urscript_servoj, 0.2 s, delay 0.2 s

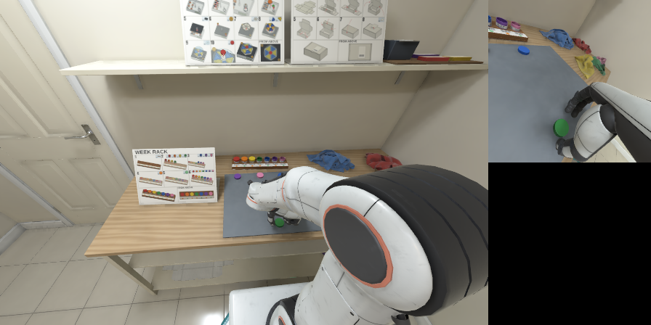R joints -11 -1 142 -69 57 109, 435 -60 49, 1 -1 -100, 29 -96 1, 64, tips 21 24 177, 33 109 178, 9 109 178, -14 57 94, -30 56 84. Torso joints 458. Base. Camera 26 149 736, 77 -7 -63, -9 -100 0
servoj([-0.1960, -0.0216, 2.4818, -1.1957, 0.9983, 1.9026])
rq_move(135)
set_thumb([0.021, 0.024, 0.177])
set_index([0.033, 0.109, 0.178])
set_middle([0.009, 0.109, 0.178])
set_ring([-0.014, 0.057, 0.094])
set_little([-0.030, 0.056, 0.084])
set_torso([0.458])
set_base([0.000, 0.000, 0.0000])

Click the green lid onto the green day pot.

servoj([-0.1950, -0.0147, 2.4776, -1.1966, 0.9966, 1.9049])
rq_move(134)
set_ring([-0.014, 0.057, 0.093])
